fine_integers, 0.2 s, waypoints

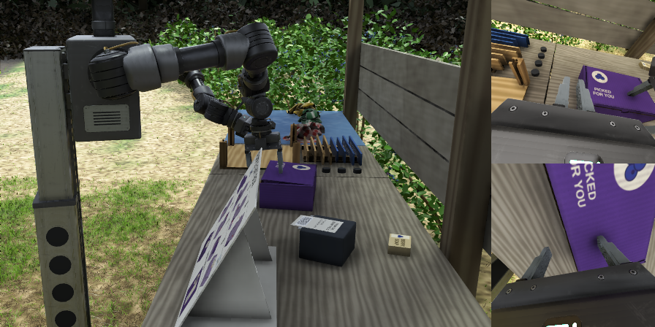R 530 -36 96, 11 -5 -99, 90 -42 12, 88. L 596 154 168, 84 -38 -38, -41 -91 0, 14. Base. Camera 69 -1573 562, 24 93 -27, 97 -25 1
52977,-3583,9598,25654,16277,971,8769,59629,15429,16789,23775,-5095,15872,1421,0,0,0

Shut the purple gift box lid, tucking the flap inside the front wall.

52954,-3585,8456,25676,16296,947,8764,59643,15424,16772,23805,-5075,15804,1421,68,0,-3
